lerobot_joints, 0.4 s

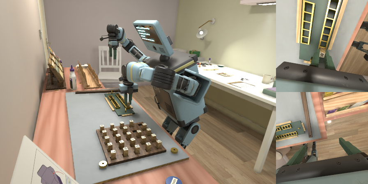R joints 168 62 -105 105 -55 116 -132, 365 -350 1257, 0 0 -100, 0 -100 0, 110. L joints 136 30 -100 118 -72 82 -5, 389 92 1044, 0 0 -100, -100 0 0, 16. Torso joints 436. Base. Camera 761 1087 1509, -38 -86 -35, -92 39 4
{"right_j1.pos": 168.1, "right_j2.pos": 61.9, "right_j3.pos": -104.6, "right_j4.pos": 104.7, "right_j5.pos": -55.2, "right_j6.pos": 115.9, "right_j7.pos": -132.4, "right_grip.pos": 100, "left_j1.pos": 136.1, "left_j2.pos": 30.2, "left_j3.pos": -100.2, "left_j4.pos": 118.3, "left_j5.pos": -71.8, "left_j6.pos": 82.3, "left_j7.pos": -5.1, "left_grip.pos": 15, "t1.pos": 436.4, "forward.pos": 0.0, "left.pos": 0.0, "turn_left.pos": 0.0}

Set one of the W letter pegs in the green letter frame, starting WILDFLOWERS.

{"right_j1.pos": 168.1, "right_j2.pos": 61.9, "right_j3.pos": -104.6, "right_j4.pos": 104.7, "right_j5.pos": -55.2, "right_j6.pos": 115.9, "right_j7.pos": -132.4, "right_grip.pos": 100, "left_j1.pos": 136.1, "left_j2.pos": 30.2, "left_j3.pos": -100.2, "left_j4.pos": 118.4, "left_j5.pos": -71.8, "left_j6.pos": 82.3, "left_j7.pos": -5.1, "left_grip.pos": 30, "t1.pos": 436.4, "forward.pos": 0.0, "left.pos": 0.1, "turn_left.pos": 0.0}
